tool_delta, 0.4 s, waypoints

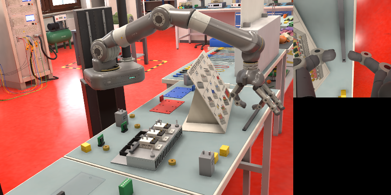R 397 533 1264, 0 100 0, 79 1 -61, 25, tips 0 -26 158, 30 124 157, 0 23 160, -30 125 157. Base. Camera 606, -3 34 94, 100 8 0

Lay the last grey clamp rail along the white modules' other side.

R521499529500500487499t500499500i500500500m500500500r500500500 B500500501
